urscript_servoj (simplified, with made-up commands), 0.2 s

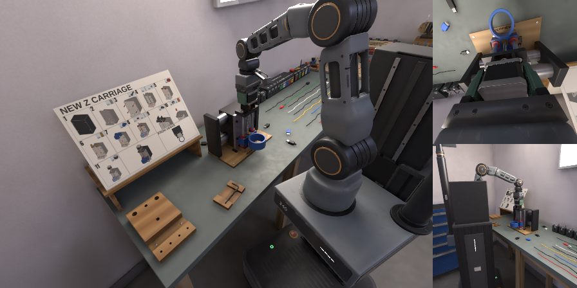R joints 87 11 103 0 65 -16, 79 -420 268, 0 -1 -100, 95 32 0, 65. Torso joints 480. Base. Camera 509 241 637, -30 -74 -61, -90 43 -8
servoj([1.5253, 0.2003, 1.8012, -0.0006, 1.1299, -0.2766])
rq_move(79)
set_torso([0.480])
set_base([0.000, 0.000, 0.0000])

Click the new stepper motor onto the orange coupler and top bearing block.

servoj([1.5228, 0.2033, 1.8006, -0.0062, 1.1336, -0.2719])
rq_move(69)
set_base([0.000, 0.000, 0.0001])
